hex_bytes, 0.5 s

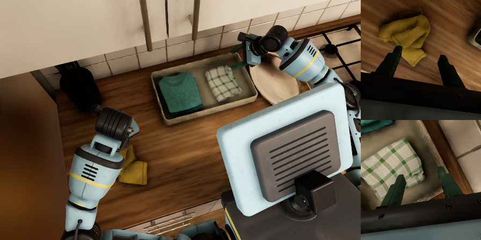R 224 931 707, -51 83 21, 0 -25 97, 59. L -181 825 313, -12 98 17, 84 0 54, 67. Base. Camera 1944, 0 91 42, 100 -1 0

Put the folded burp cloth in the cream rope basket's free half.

80281183181E81478F76780080080080080080063E800800800
